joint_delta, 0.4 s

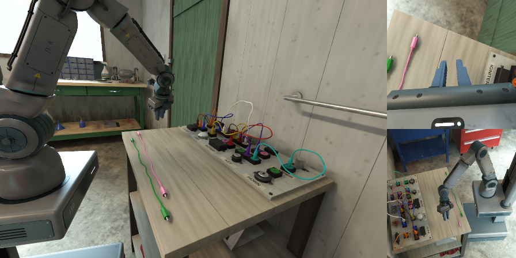R joints -7 18 25 114 30 41 60, 432 312 100, -5 49 -87, 79 55 26, 18. Torso joints 387. Base. Camera 386 -521 318, 24 92 -31, 97 -23 7

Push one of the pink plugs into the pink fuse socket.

R601497568598687499433500 T501 B500500500
